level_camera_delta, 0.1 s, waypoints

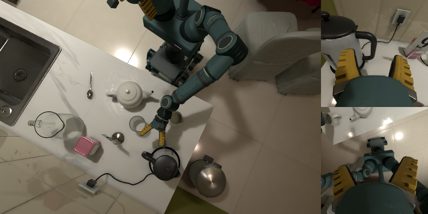R -80 606 451, 0 100 0, -81 0 59, 87. L -43 928 -7, -45 35 -82, -88 0 48, 71. Camera 1124, 0 99 16, 100 0 0

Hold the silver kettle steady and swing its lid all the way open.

R500500500 L491529483500501501473
